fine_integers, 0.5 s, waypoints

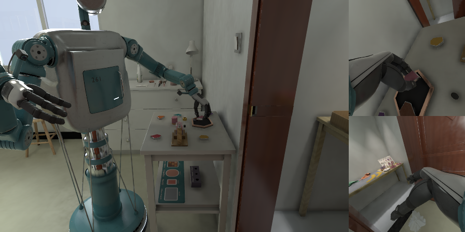R 423 -366 330, 54 66 -53, 80 -60 6, 96, tips 15 -12 123, 21 106 124, 4 106 125. L 428 414 61, 0 0 -100, -100 -2 0, 26, tips 16 -25 124, 24 -64 125, 6 -66 125. Base. Camera 917 -629 485, -51 79 -34, 84 54 -2
42347,-36596,32974,-21766,-11289,-12554,9600,1502,-1200,12308,2122,10562,12426,403,10632,12533,42757,41366,6094,-22460,21925,41,2552,1559,-2476,12447,2373,-6431,12521,597,-6624,12542,0,0,0

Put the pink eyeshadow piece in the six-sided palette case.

42348,-36599,32985,-21772,-11293,-12554,9600,1500,-1198,12309,2123,10560,12426,403,10630,12534,40066,42939,5580,-26061,17492,37,1111,1622,-3783,12168,2303,-5829,12377,568,-5978,12338,0,0,0
